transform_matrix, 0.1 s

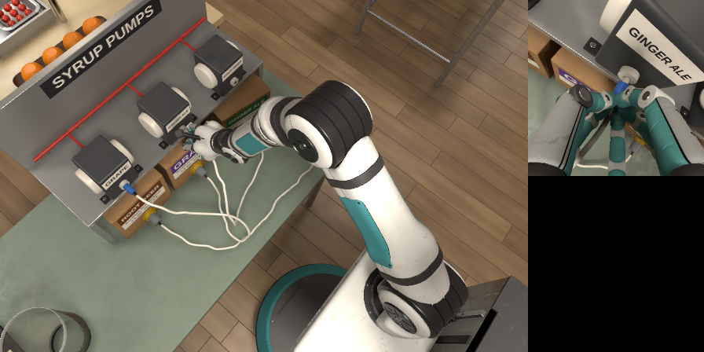R 707 -57 276, 69 1 -73, -21 -95 -21, 7, tips 0 -11 144, 11 -4 144, 6 9 144, -6 11 146, -11 -6 146. Base. Camera 245 256 1321, 21 -31 -93, -77 -64 4
matrix: 0.694 -0.214 0.688 0.707 -0.301 -0.954 0.007 -0.057 0.654 -0.212 -0.726 0.276; gripper: 0.007; thumb: 0.000 -0.011 0.144; index: 0.011 -0.004 0.144; middle: 0.006 0.009 0.144; ring: -0.006 0.011 0.146; little: -0.011 -0.006 0.146
base: 0.000 0.000 0.000

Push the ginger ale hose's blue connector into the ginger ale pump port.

matrix: 0.690 -0.212 0.692 0.715 -0.301 -0.954 0.007 -0.057 0.658 -0.214 -0.722 0.278; gripper: 0.000; thumb: 0.000 -0.010 0.144; index: 0.008 -0.002 0.143; middle: 0.005 0.006 0.142; ring: -0.004 0.005 0.143; little: -0.007 -0.002 0.143
